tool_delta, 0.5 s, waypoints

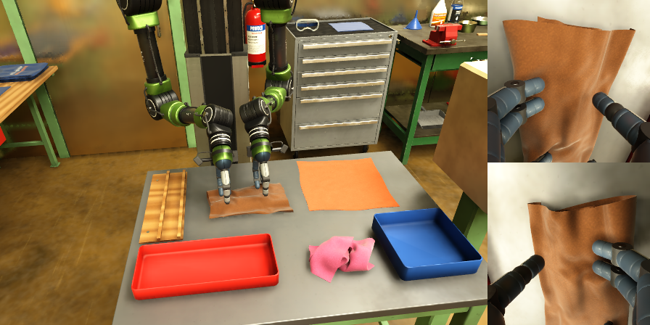R -80 670 864, 4 95 -30, -15 30 94, 49, tips 0 -34 145, 12 32 147, -12 32 146. L 34 669 895, 3 95 -30, 16 -30 -94, 49, tips 0 34 146, 12 -33 147, -12 -33 147. Base. Camera 1560, -2 54 84, 100 4 0

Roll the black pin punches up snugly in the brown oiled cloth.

R502492486500500500501t500500500i500501500m500501500 L504508486500500500501t500500500i500500500m500500500 B500500500
